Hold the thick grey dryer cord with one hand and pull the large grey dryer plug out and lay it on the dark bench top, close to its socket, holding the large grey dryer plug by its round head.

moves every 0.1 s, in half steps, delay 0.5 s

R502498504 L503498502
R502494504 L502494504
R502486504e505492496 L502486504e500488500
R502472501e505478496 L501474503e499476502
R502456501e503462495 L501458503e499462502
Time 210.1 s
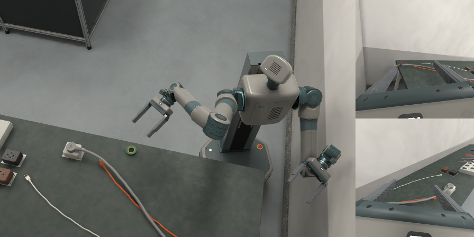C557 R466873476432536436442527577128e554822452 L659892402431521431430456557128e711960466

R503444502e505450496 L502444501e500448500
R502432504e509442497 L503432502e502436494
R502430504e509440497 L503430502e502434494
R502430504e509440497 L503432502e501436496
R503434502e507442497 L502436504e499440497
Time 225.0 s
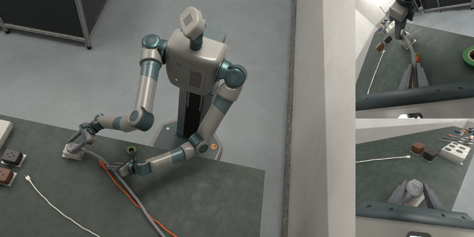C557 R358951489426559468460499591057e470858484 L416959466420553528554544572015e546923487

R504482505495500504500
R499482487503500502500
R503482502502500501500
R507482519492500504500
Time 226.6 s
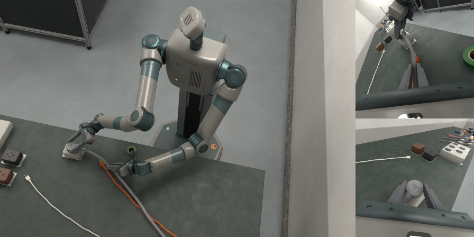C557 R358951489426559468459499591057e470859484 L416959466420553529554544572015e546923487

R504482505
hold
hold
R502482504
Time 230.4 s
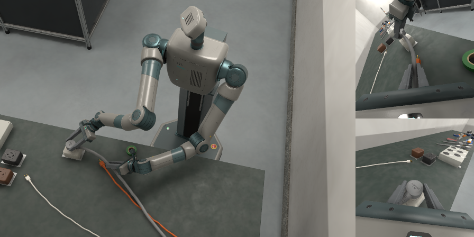C557 R358945490425555465459502591057e471857484 L416955466420552529554544572015e546922486

hold
hold
L502498501
hold
hold
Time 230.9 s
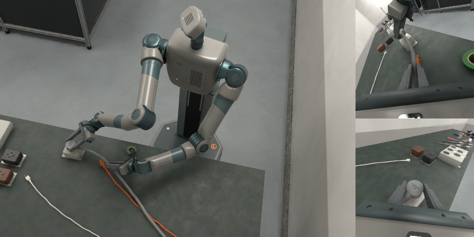C557 R358946490425557467459500591057e471856484 L416955466420552529554544572015e546922486

R502488501 L499486502
R498474499499500497500 L497476501
R491468484501498496500 L492472494498498499500
R482474466501494498500 L487476484498494499500
R472488445502488497500 L480484469498490499500e472482495
R463496426501484496500 L473492458499486497500
R456504415499482497500 L469498450499484497500
R454512411499482497500 L467502449497482498500
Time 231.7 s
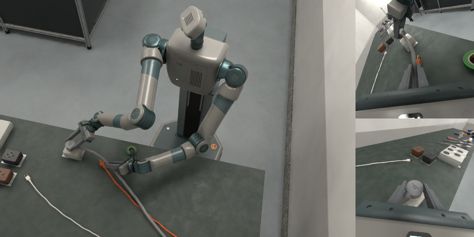C557 R358944489425558467459500591057e470854483 L416954466420552529554544572015e546922486

R458528416498482499500 L470508451497482498500
R463542426498484499500 L476512457497484498500
R476556450 L484518470
R489562471498494499500 L493520481498494499500
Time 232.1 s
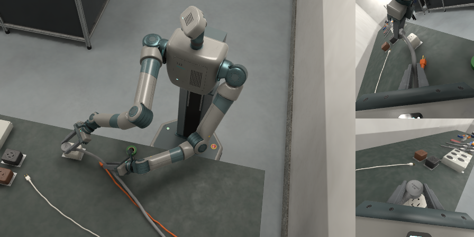C557 R353941482427558463454499589057e466851483 L412951462418552525550544575015e543920485

R498556489 L498516492
R502544497 L502510497
R503530499 L504504501
R502520501 L503500502
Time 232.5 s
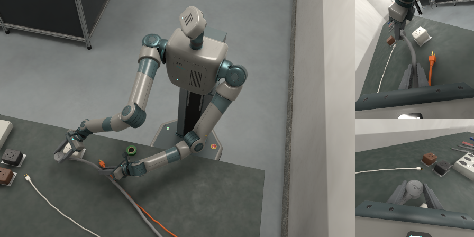C557 R345945468432559457446499584057e458853485 L407953454417553516543543579015e538916485

hold
R503508502
hold
hold
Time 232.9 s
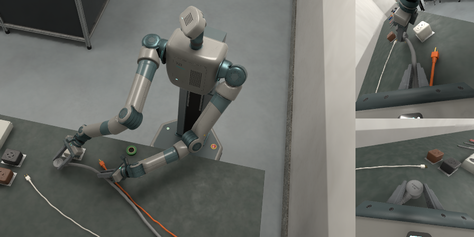C557 R344955464434559454444501583057e454861487 L405957451417554514541543580015e536915485

L503496502501502503531
hold
hold
hold
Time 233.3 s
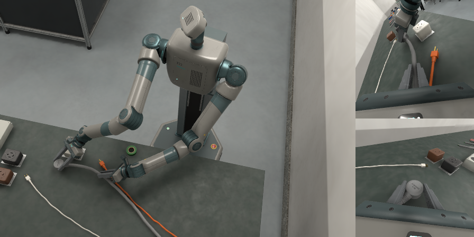C557 R344956464433558454444501583057e454863488 L405958451417554513541544580015e535915485

R502510501502500497531
hold
R499502502 L502498501
hold
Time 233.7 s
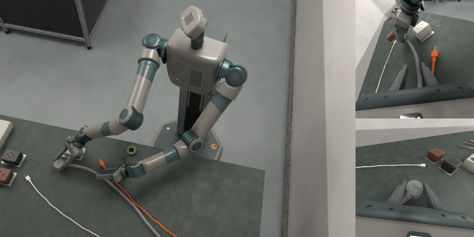C557 R344956464433558454444500583057e455864488 L405957451416553514541544580046e535915485

R507482504 L508486506
R510464507 L518470510
R516440508 L529448515
R523416513 L543426519e544524496
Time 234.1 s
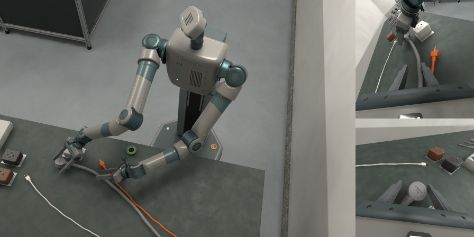C557 R344958464433559455444500583088e455864488 L405958451416553514541544580046e536915485

R531402519 L553414522
R535394524 L560410522
R535404526 L559418516
R533420522 L553432512
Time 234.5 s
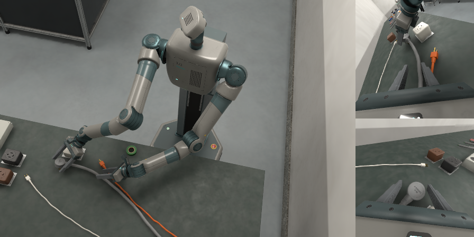C557 R344955464433559455444500583088e455863487 L406955452416553514541544580046e537916485

R526444518 L540452508
L524472504
hold
R502494504
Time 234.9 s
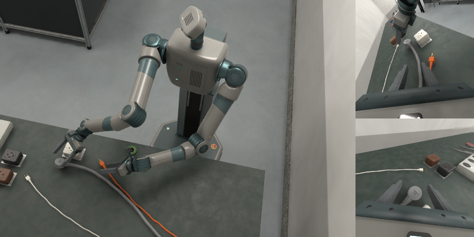C557 R348941467433559455444500583088e459851485 L414942455416553514541544580046e545920484

hold
hold
L503496502
hold
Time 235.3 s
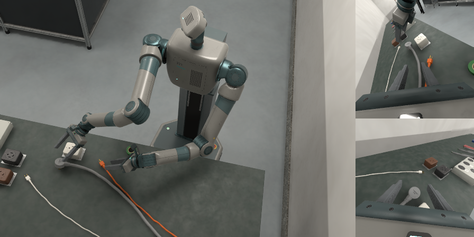C557 R352932469433559455444500583088e464842483 L420935456416553514541544580046e551922482

hold
hold
hold
hold
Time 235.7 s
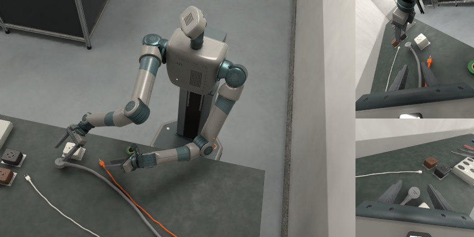C557 R352932470433559455444500583088e464841483 L420935456416553514541544580046e551922482

hold
hold
hold
hold
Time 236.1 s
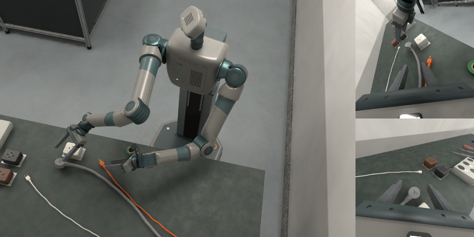C557 R352932470433559455444500583088e464841483 L420935456416553514541544580046e551922481

hold
hold
hold
hold
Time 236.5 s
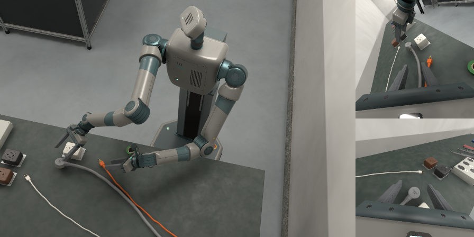C557 R352932470433559455444500583088e464841483 L420935456416553514541544580046e551922481

done
